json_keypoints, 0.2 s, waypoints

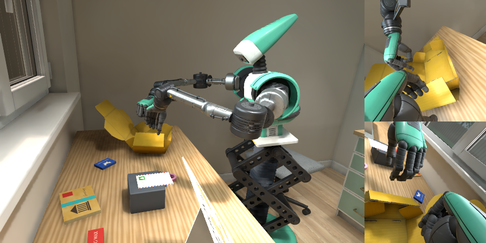R 610 35 140, 11 21 -97, 48 84 24, 0, tips 21 44 80, 18 45 123, 6 44 74, -10 40 66, -22 39 60. L 532 172 153, 13 1 -99, -30 95 -3, 47, tips 15 -15 125, 21 -77 126, 4 -78 125, -12 -78 121, -28 -80 109. Base. Camera 408 1105 495, 1 -95 -31, -100 -3 5
{"right": {"points": [596.6, 9.6, 256.6, 605.5, 26.4, 137.6, 615.1, 43.2, 142.4], "thumb": [20.7, 43.7, 80.4], "index": [17.9, 45.0, 123.5], "middle": [6.1, 43.6, 74.1], "ring": [-10.1, 40.2, 66.1], "little": [-22.2, 38.9, 59.7]}, "left": {"points": [516.3, 171.0, 271.9, 522.0, 203.6, 151.8, 542.1, 139.7, 154.1], "thumb": [15.4, -15.5, 124.6], "index": [20.9, -77.3, 125.7], "middle": [3.7, -77.7, 125.4], "ring": [-12.2, -77.7, 121.2], "little": [-27.6, -80.2, 109.3]}, "base": [0.0, 0.0, 0.000]}

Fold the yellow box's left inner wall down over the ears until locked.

{"right": {"points": [599.1, 8.6, 254.2, 607.7, 25.5, 135.3, 617.3, 42.4, 140.0], "thumb": [20.8, 43.7, 80.1], "index": [17.5, 46.9, 123.8], "middle": [6.0, 43.4, 74.0], "ring": [-9.5, 40.6, 66.0], "little": [-22.2, 39.0, 59.7]}, "left": {"points": [518.9, 169.9, 270.5, 524.4, 202.5, 150.4, 544.4, 138.9, 152.6], "thumb": [15.4, -14.9, 124.8], "index": [21.1, -76.8, 125.6], "middle": [3.7, -77.8, 125.3], "ring": [-12.1, -77.8, 121.2], "little": [-27.7, -80.4, 109.3]}, "base": [16.6, -8.6, 0.019]}
